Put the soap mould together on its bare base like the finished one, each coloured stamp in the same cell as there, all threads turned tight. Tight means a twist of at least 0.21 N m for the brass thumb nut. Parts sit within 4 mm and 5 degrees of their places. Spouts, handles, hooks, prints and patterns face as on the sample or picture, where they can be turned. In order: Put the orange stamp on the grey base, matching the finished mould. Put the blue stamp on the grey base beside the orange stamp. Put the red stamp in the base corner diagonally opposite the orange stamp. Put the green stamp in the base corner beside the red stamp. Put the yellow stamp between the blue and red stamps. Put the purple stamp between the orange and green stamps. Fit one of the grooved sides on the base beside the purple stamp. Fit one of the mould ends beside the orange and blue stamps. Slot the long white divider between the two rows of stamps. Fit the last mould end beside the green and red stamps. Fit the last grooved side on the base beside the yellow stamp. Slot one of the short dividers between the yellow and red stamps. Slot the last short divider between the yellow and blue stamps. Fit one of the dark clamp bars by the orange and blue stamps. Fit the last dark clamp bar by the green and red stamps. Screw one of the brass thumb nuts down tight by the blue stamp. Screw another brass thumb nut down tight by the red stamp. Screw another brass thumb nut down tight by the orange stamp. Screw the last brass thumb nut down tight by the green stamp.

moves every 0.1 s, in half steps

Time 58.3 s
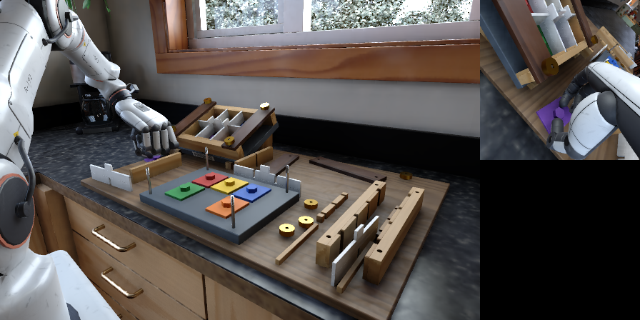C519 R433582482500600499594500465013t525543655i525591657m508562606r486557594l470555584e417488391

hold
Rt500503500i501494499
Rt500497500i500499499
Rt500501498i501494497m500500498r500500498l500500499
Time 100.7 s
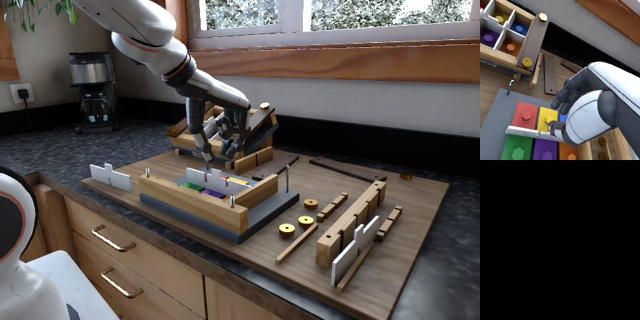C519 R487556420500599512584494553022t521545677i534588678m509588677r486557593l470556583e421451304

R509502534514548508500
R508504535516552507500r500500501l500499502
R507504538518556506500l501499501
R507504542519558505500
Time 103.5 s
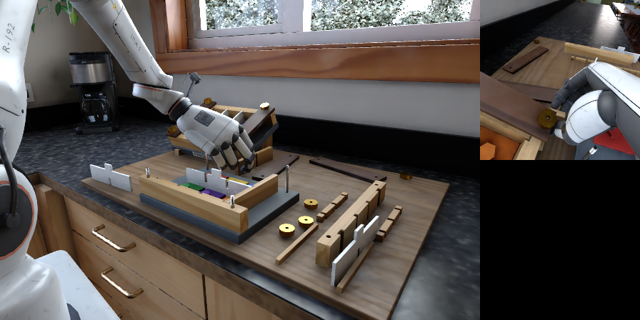C519 R497575451534588534576496435020t521547677i534588678m509587678r486557594l470555585e435462364

Rt500506499i500496500m500495500
Rt500506500i500494500m500494500
Rt500505500i500494500m500494500
Rt500501500i500494500m500498500
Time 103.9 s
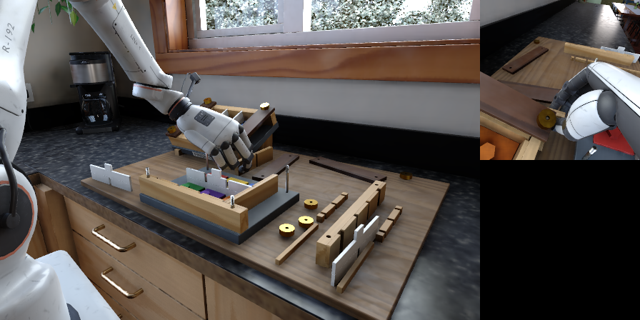C519 R497574451534588534576496435009t521551677i534582679m509582679r486557594l470555585e435461364

Rt500502499i500498499m500498499
Rt501514495i499494497m499494496r500500498l500500498
Rt503526491i498490496m499489495r500500496l500500496
Rt504533487i497486494m499485493r500500496l501501496
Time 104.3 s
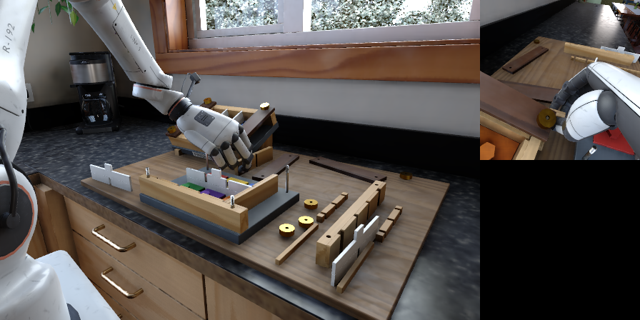C519 R497575451534588534576496436007t521553676i534581678m509581678r486557591l470555582e435462364

Rr500500496l501501496
R496490493t503530488i497485494r500500496l501501496
R494480490r500500496
R491468485r500501496l500501497
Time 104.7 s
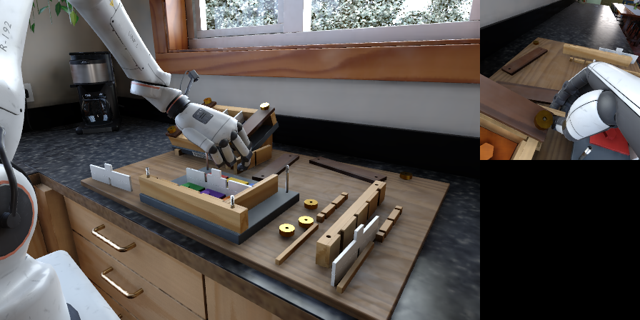C519 R496572450534588534576496436006t521554676i534581678m510581678r486557586l470557577e435461362

R491462482r499501496l500501497
R505464478
R519468474r499501496l500501497
R521466480
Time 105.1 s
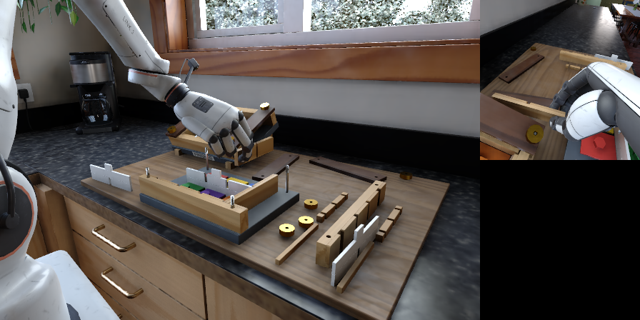C519 R498565446533588534576496436006t521554676i534581678m510581678r486558582l469558574e434457356

R517462485500498500500
R525470484500492500500r500502498l500501499
R542484476500486500500
R566496466502476499500
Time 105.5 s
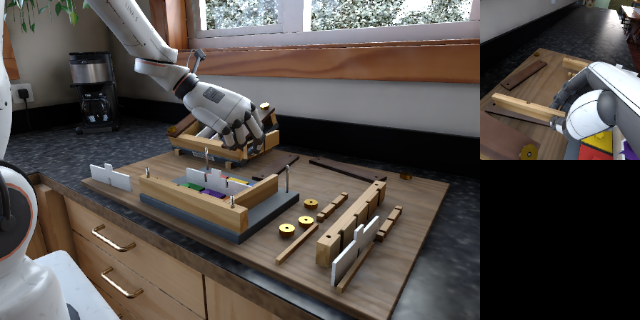C519 R504560443530588537582496442006t521554676i534581678m510581678r486560580l469559572e435455349

R585502459502468499500
R595506453502464499500
R599508451502464499500
R596508450502464499500
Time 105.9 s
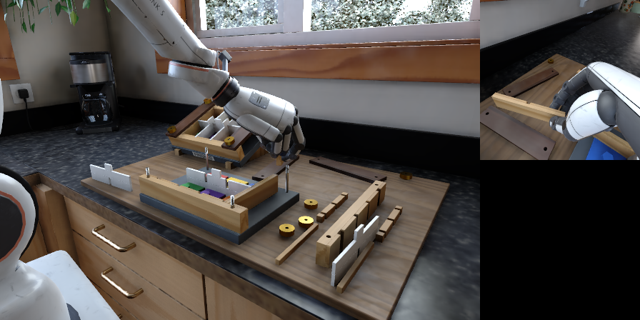C519 R524562433518588544594497466006t521554676i534581678m510581678r486560580l469559572e438452337

R589512454501468497500
R564522467501478497500
R541534479501486497500
R519536488
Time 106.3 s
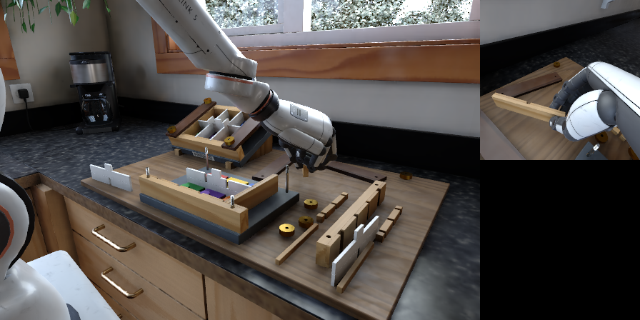C519 R536568427511588547598497482006t521554676i534581678m510581678r486560580l469559572e442452336

R504526495
R499512498500500500500
R499502498500500500500
hold
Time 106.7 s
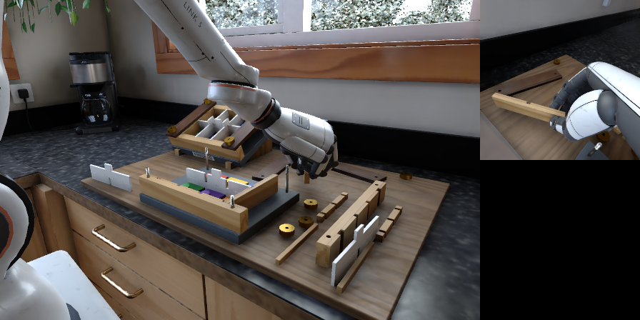C519 R537571427511588547598497482006t521554676i534581678m510581678r486560580l469559572e444452337

hold
R499504498
R501508497
R501512497501500502500
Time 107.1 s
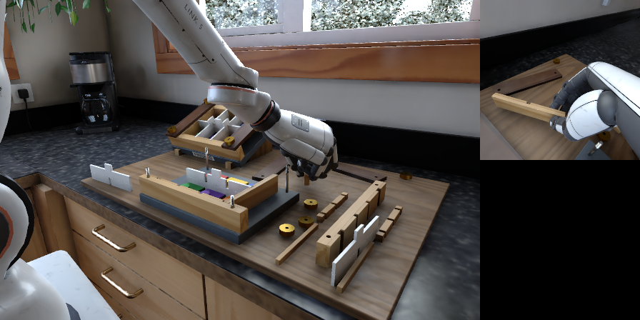C519 R537572427511588547598497482006t521554676i534581678m510581678r486560580l469559572e444453338

R502514499
R499512498
R499506498
R499502498
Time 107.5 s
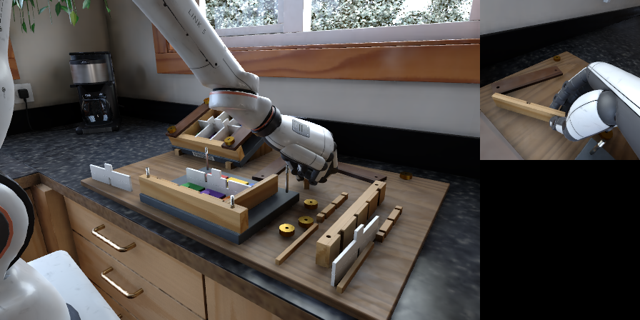C519 R537575427510588547598498482006t521554676i534581678m510581678r486560580l469559572e446453339

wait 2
Rt503523492i497489496m499489495r500501499
Rt501508498i499496499m500496499
Rt500499500i500501500m500501500r500499500
Rt500499500m500501500r500499500
Rt500499500i500502500m500502500
Rt500498500i500502500m500502500
Rt500495500i500505500m500505500r500500502l500499502
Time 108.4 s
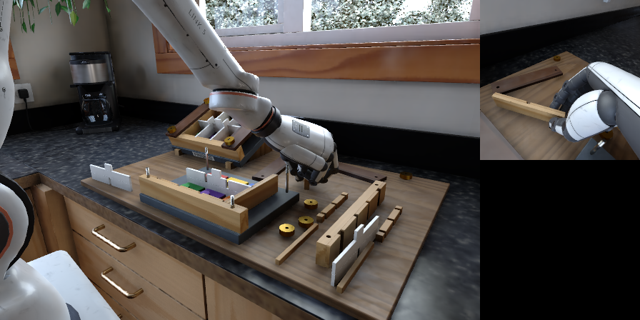C519 R537575427510588547598498482012t521551677i534583678m510584678r486560580l469559572e446453339

Rt500494500r500499502
Rt500496500i500503500m499503500r500498508l501497507
Rr500499506l501499504
Ri499500500r500499504l501498508
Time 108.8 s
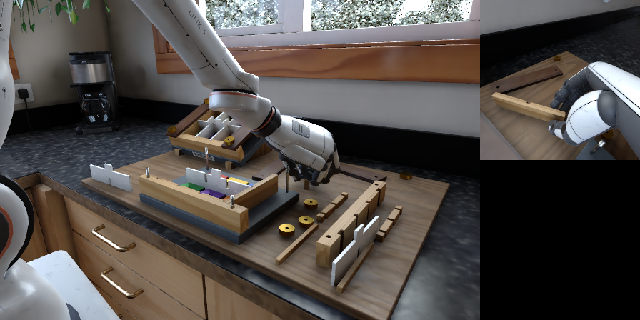C519 R537575427510588547598498482021t521546677i534587678m509588678r486558586l469557578e446453339

R499490498r500500503l501499506
R499478498r500500503
R500460500r500500503
R502450503498500501500t500499500i500501500m500501500r500500503
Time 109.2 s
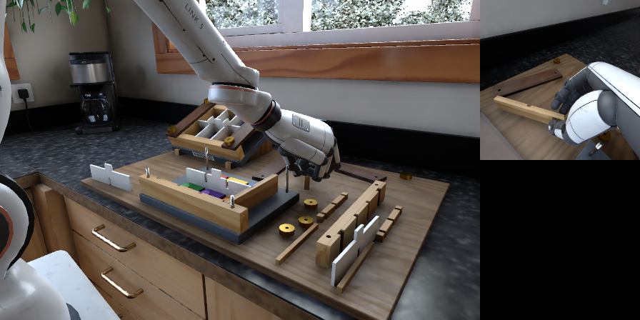C519 R537570427511587547598498482021t521545677i533587678m509588678r486558590l470555584e444452337

R504454518489500502500r500500503l500500501
R506466536480498503500r500500503
R508480563469498503500
R512488580460498504500
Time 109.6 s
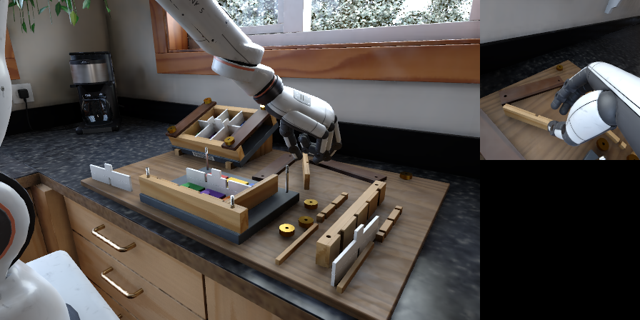C519 R538563435509593535598497483023t521545677i533588678m509588678r486557593l469555585e445454341

R511494585458498505500
R508494582460498504500
R507496569466498502500
R507500552475498501500
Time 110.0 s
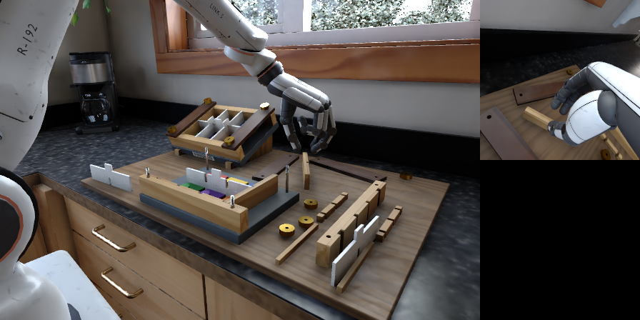C519 R540563450505600506599496485023t521545677i533588678m509589678r486557594l469555585e454465362

R505504527485500502500
R504510510
R503508501
R501502497
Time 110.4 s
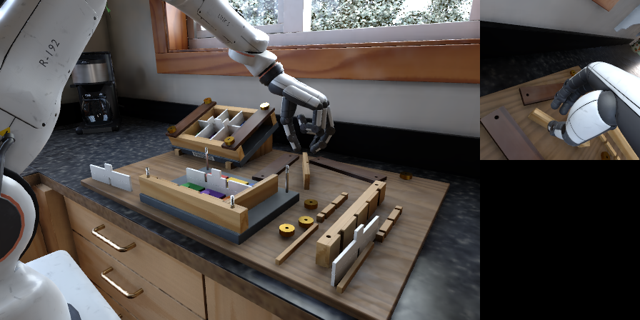C519 R541565454503600499599496485023t521545677i533588678m509589678r486557594l469555585e457470369

hold
hold
hold
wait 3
R501496497
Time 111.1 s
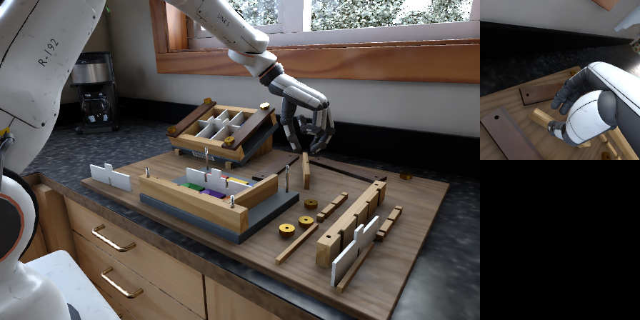C519 R541565454504600499599496485023t521545677i533588678m509589678r486557594l469555585e457469368

hold
hold
hold
R501508497
R501520497499500498500
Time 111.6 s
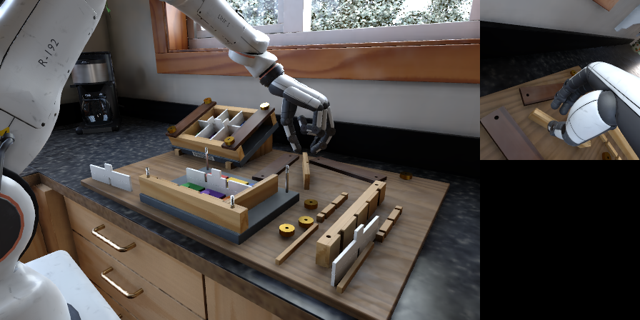C519 R541566454504600499599496485023t521545677i533588678m509589678r486557594l469555585e457470368

R501532497
R499536498500500500500
R499528498
R501518497
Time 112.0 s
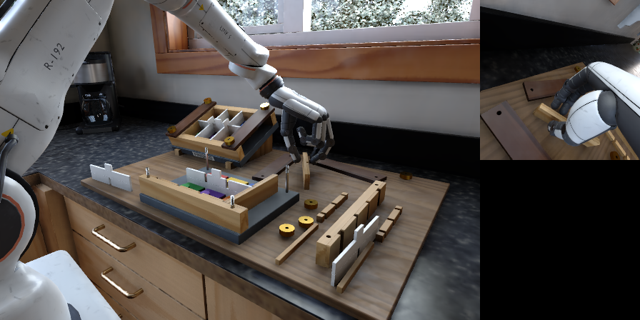C519 R541573454504600499599496485023t521545677i533588678m509589678r486557594l469555585e458471370

hold
hold
hold
Rt500506500i500495500m500494500
hold
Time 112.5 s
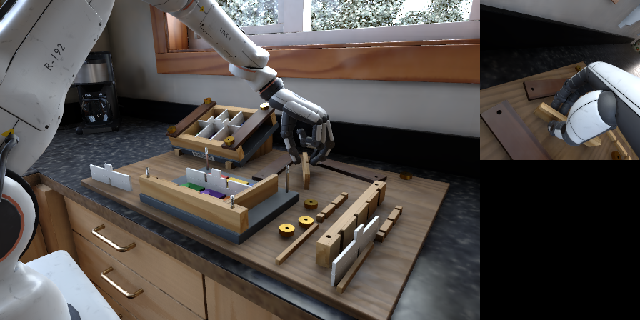C519 R541573454504600499599496485021t521545677i533588678m509588678r486557594l469555585e458472371

Rt500506500i500495500m500494500
Rt500505500i500495500m500494500
Rt500505500i500495500m500494500
Rt500500499i500495500m500499500
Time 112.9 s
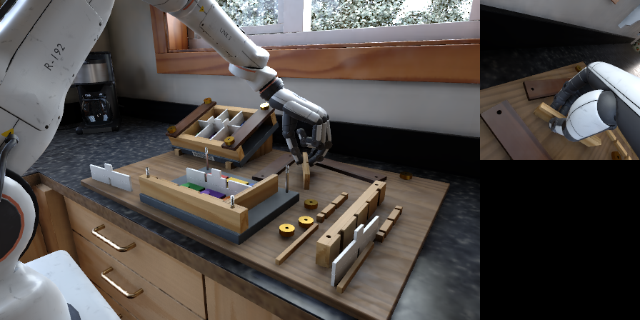C519 R541573454504600499599496485009t521551678i534581678m509581679r486557594l469555585e458472371

Rt500506498i500498499m500496498
Rt501516495i499494498m500493496r500500497l501500497
Rt503526491i498491496m499489494r500500496l501501496
Rt503527490i497489495m499487493r500500496
